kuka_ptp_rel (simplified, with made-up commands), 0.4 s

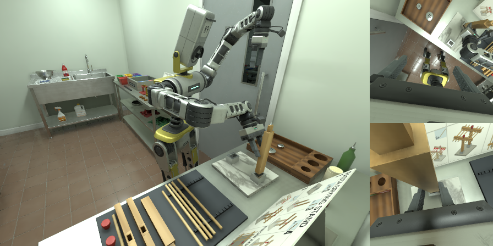R joints 92 22 -101 102 -128 91 -73, 520 -92 162, 57 -25 -78, -40 -92 0, 33. L joints 157 22 -126 78 -32 103 -137, 380 136 500, 0 0 -100, 0 -100 0, 110. Torso joints 479. Base. Camera 604 -780 602, -52 73 -44, 81 58 0

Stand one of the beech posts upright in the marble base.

R: PTP_REL {A1 -1.71, A2 0.34, A3 -1.31, A4 0.25, A5 -2.21, A6 -1.76, A7 1.08}
R: GRIP(23.1)
